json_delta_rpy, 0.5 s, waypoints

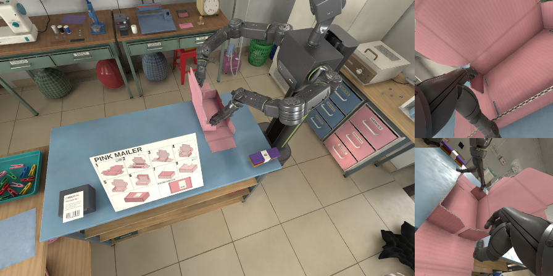R 578 -182 917, 17 14 -98, 31 93 18, 16, tips 14 20 90, 14 59 91, 5 37 62, -9 34 56, -18 33 50. L 529 83 875, -1 0 -100, -99 -10 1, 81, tips 12 31 89, 17 -110 90, 4 -111 90, -10 -111 88, -26 -105 69. Base. Camera 870 713 1777, -21 -50 -84, -95 30 6

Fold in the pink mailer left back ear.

{"right": {"position": {"x": -10.5, "y": -95.9, "z": -53.0}, "rotation": {"roll": 15.1, "pitch": 1.8, "yaw": 5.3}, "thumb": {"thumb_x": -0.1, "thumb_y": 0.4, "thumb_z": 0.0}, "index": {"index_x": -0.1, "index_y": 0.0, "index_z": -0.1}, "middle": {"middle_x": -0.2, "middle_y": 0.3, "middle_z": -0.3}, "ring": {"ring_x": -0.1, "ring_y": -0.2, "ring_z": -0.9}, "little": {"little_x": 0.2, "little_y": 0.0, "little_z": 0.1}}, "left": {"position": {"x": 0.0, "y": 0.0, "z": -0.8}, "rotation": {"roll": -0.1, "pitch": 0.1, "yaw": 0.1}, "thumb": {"thumb_x": 0.5, "thumb_y": 0.0, "thumb_z": -0.5}, "index": {"index_x": 0.1, "index_y": 0.1, "index_z": -0.2}, "middle": {"middle_x": -2.0, "middle_y": 1.0, "middle_z": 0.3}, "ring": {"ring_x": 1.6, "ring_y": 2.2, "ring_z": 1.5}, "little": {"little_x": -0.1, "little_y": 0.0, "little_z": 0.0}}}
